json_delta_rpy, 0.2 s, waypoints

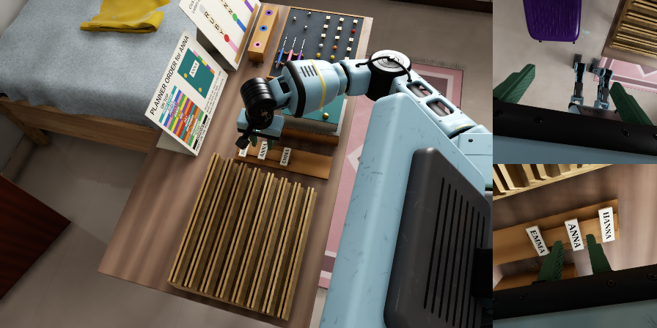R 549 -354 64, 0 2 -100, 100 -1 0, 34. L 370 225 389, 0 0 -100, 0 -100 0, 110. Base. Camera 356 151 1036, 20 -40 -89, -95 -29 -9

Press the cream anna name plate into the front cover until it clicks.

{"right": {"position": {"x": 0.5, "y": -1.3, "z": -16.0}, "rotation": {"roll": 0.0, "pitch": 0.0, "yaw": 0.5}, "grip": 0.29}, "left": {"position": {"x": 0.1, "y": -0.2, "z": -0.1}}}
